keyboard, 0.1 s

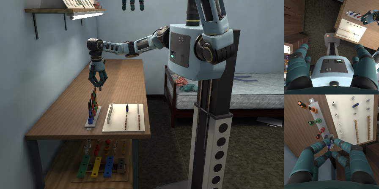R -248 402 1251, 1 100 0, 95 -1 -30, 6, tips 19 -10 131, 19 13 131, -19 6 130, -19 -6 130. L -39 -6 1006, 0 100 0, -32 0 95, 112, tips 19 66 131, 19 -66 131, -19 -66 131, -19 66 131. Base. Camera 614, 0 35 94, 100 0 0

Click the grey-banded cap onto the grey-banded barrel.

R> a8 f9 s7 e2 x6
